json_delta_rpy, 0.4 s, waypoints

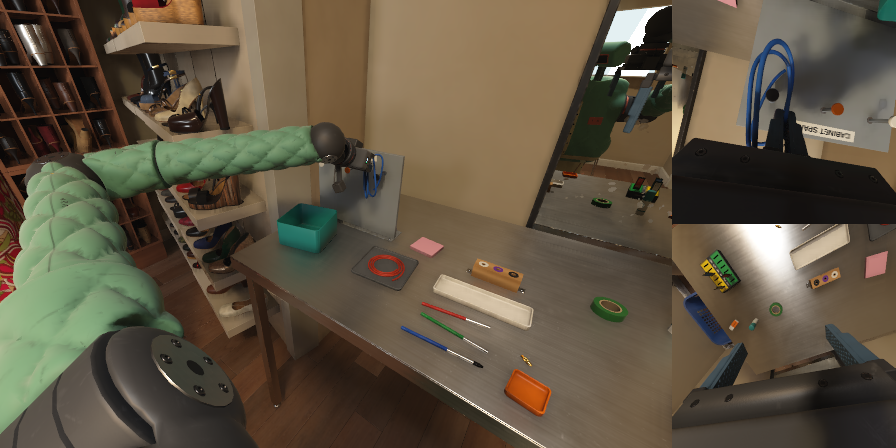R 876 52 413, 0 0 -100, 0 100 0, 110. L 719 598 254, 85 16 -50, -18 98 1, 4. Camera 123 73 514, 59 64 -49, 74 -67 0

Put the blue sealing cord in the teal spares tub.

{"right": {"position": {"x": 0.9, "y": -0.2, "z": -0.6}}, "left": {"position": {"x": -45.9, "y": 29.9, "z": -14.1}, "rotation": {"roll": -1.7, "pitch": 10.0, "yaw": -1.6}, "grip": 0.00}}
